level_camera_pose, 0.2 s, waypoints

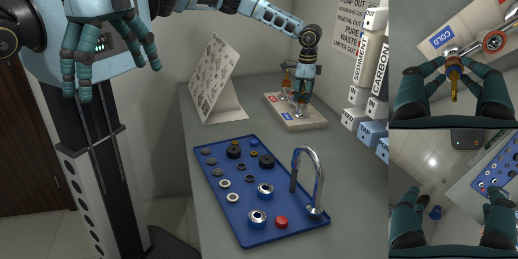R -126 141 411, 0 100 0, 61 0 79, 112, tips 19 -66 131, 19 66 131, -19 66 131, -19 -66 131. L 367 479 996, 0 100 0, 47 0 88, 26, tips 18 21 131, 19 -21 131, -19 -21 131, -19 21 131. Base. Camera 586, -4 51 86, 100 7 0
R468535353500600500561500579112t500500500i500500500m500500500r500500500 L592620499500600500547500588026t500500500i500500500m500500500r500500500 B500500500

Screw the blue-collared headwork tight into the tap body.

L592620499500600500473500596026i500499500m500499500
